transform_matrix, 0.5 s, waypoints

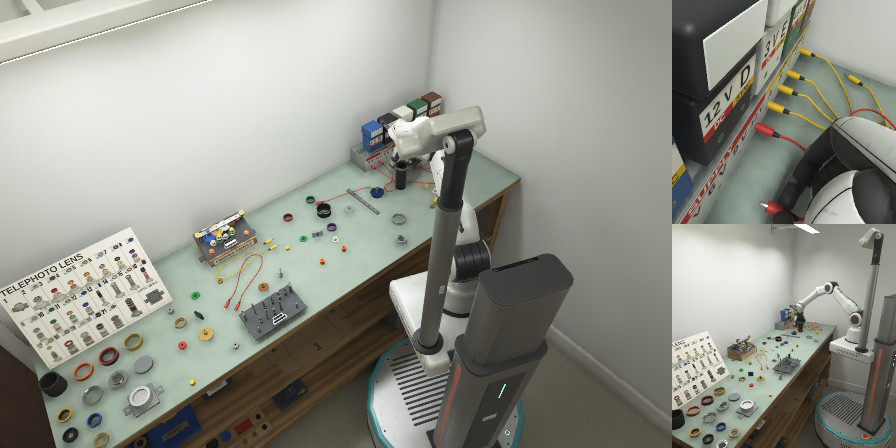R 822 -101 838, 20 30 -93, 33 -92 -23, 0, tips 25 54 154, 26 79 156, 9 64 89, -14 61 79, -31 59 72. Base. Camera -634 518 2110, 68 -15 -72, -28 -96 -7
matrix: 0.924 0.328 0.197 0.822 0.261 -0.917 0.302 -0.101 0.279 -0.228 -0.933 0.838; gripper: 0.000; thumb: 0.025 0.054 0.154; index: 0.026 0.079 0.156; middle: 0.009 0.064 0.089; ring: -0.014 0.061 0.079; little: -0.031 0.059 0.072
base: 0.000 0.000 0.000

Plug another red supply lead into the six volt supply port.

matrix: 0.969 0.225 0.104 0.854 0.192 -0.947 0.256 -0.084 0.156 -0.228 -0.961 0.840; thumb: 0.026 0.064 0.149; index: 0.027 0.069 0.152; ring: -0.014 0.062 0.079
